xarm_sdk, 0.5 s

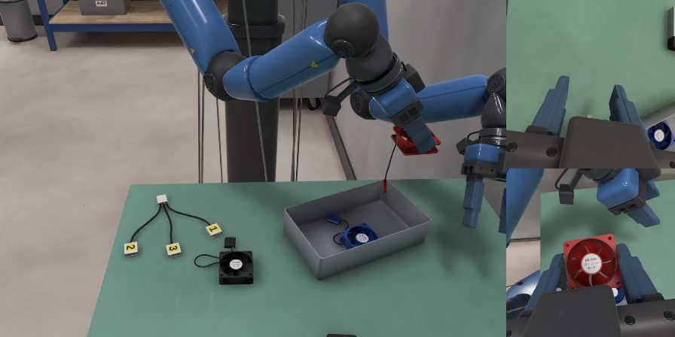R 451 283 237, -10 60 -79, 99 17 0, 59. L 550 398 127, 62 -16 -77, -8 -99 14, 50. Camera 1093 20 631, -80 -1 -60, -2 100 1
right.set_servo_cartesian([450.7, 282.5, 236.6, 180.0, -37.7, 99.7])
right.set_gripper_position(536)
left.set_servo_cartesian([550.2, 397.5, 126.6, 169.3, -38.8, 2.0])
left.set_gripper_position(449)

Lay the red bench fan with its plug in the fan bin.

right.set_servo_cartesian([439.5, 268.9, 144.7, 180.0, -37.8, 99.7])
right.set_gripper_position(518)
left.set_servo_cartesian([550.0, 397.1, 126.8, 169.3, -38.8, 2.0])
